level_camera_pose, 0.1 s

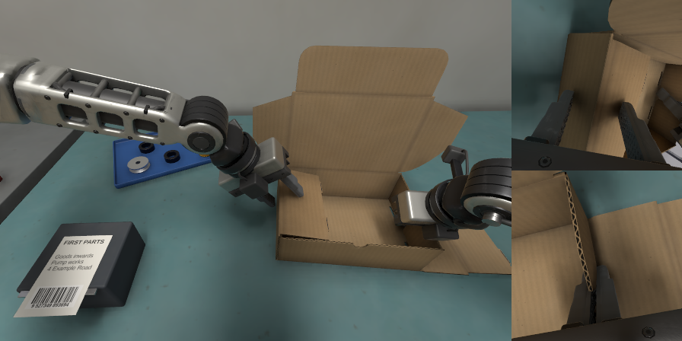R 291 386 282, 4 89 46, 100 0 -9, 2. L 53 336 303, 58 80 13, 81 -58 -9, 50. Base. Head 12 42. Camera 407, 0 67 74, 100 0 0
R573596321504589546600500491002 L513584326558580513581442491050 B500500500 E500500

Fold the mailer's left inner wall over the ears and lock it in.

R572597321504589545600500491000 L515589326539589524592462490050
